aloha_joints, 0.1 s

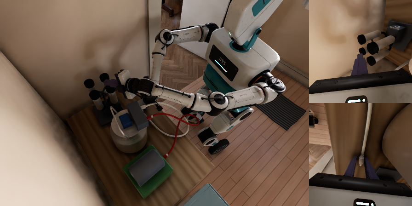R joints 101 5 -126 69 -83 70 -41, 572 -113 21, 16 -26 -95, 97 23 10, 30. L joints 96 -3 -81 37 112 -38 53, 727 -160 326, 50 -75 -43, -8 45 -89, 0. Torso joints 268. Base. Camera 775 473 1023, -25 -50 -83, -90 44 1
[1.674, -0.045, -1.422, 0.644, 1.949, -0.671, 0.919, 0.00, 1.754, 0.093, -2.199, 1.205, -1.448, 1.230, -0.713, 0.23, 0.268, 0.000, 0.000, 0.000]

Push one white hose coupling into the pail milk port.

[1.673, -0.045, -1.422, 0.645, 1.949, -0.671, 0.919, 0.00, 1.753, 0.089, -2.199, 1.206, -1.449, 1.229, -0.709, 0.23, 0.268, 0.000, 0.000, 0.000]
